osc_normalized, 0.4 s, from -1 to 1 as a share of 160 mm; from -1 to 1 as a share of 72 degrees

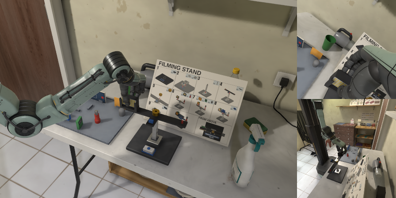R 592 -313 219, 0 1 -100, 100 9 1, 36, tips 19 28 148, 31 82 150, 7 83 149, -14 52 67. Camera -86 -783 862, 68 39 -62, 51 -86 2

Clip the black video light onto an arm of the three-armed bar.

[0.001, -0.003, 0.023, 0.000, 0.000, 0.000, 0.30, -0.007, -0.028, -0.002, 0.000, 0.037, 0.002, 0.000, 0.036, 0.001, 0.000, 0.000, 0.000]
